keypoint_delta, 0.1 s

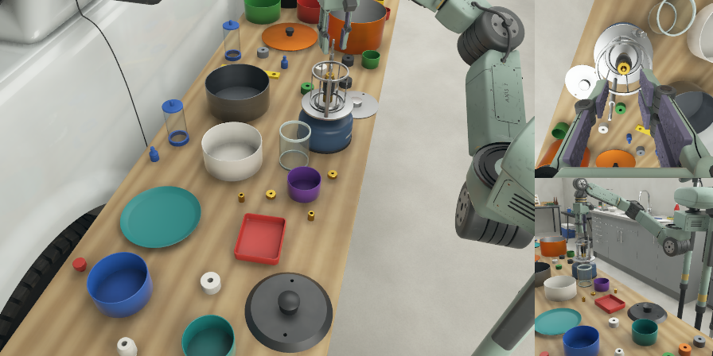R 153 553 1003, -1 100 0, -98 -1 -21, 35. Base. Camera 847, -1 71 70, 100 1 0

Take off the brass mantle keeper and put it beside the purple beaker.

R499513500500500500500500500 B500500500
